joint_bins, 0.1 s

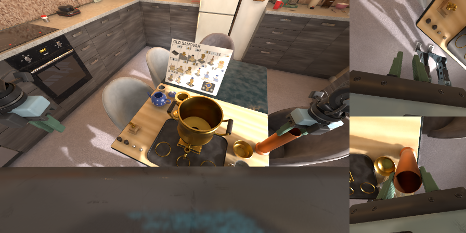R joints 111 88 -99 121 -94 84 -139, 357 -446 966, 1 -1 -100, -15 -99 1, 51. L joints 130 85 -102 130 98 -96 46, 333 382 1052, 0 0 -100, 1 -100 0, 23. Torso joints 467. Base. Head 0 54. Camera 146 0 1376, 58 0 -81, 0 -100 0

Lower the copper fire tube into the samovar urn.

132 129 134 129 133 136 128 96 128 128 128 128 128 128 128 53 128 128 128 128 128 128
